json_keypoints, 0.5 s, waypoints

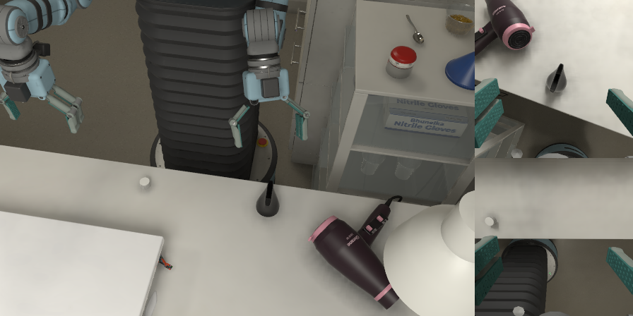R 552 -212 202, 0 0 -100, 0 -100 0, 120. L 502 239 171, 54 20 -82, 34 -94 0, 120. Camera 1116 265 891, -61 -9 -79, -17 99 1
{"right": {"points": [552.4, -212.1, 322.2, 552.4, -142.2, 202.2, 552.4, -282.2, 202.2]}, "left": {"points": [437.7, 215.3, 269.6, 526.4, 173.6, 171.1, 478.2, 305.1, 171.6]}}

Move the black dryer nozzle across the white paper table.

{"right": {"points": [552.3, -212.3, 255.9, 552.3, -142.4, 135.8, 552.3, -282.4, 136.0]}, "left": {"points": [439.3, 215.3, 200.9, 528.1, 173.4, 102.6, 479.9, 304.8, 102.6]}}
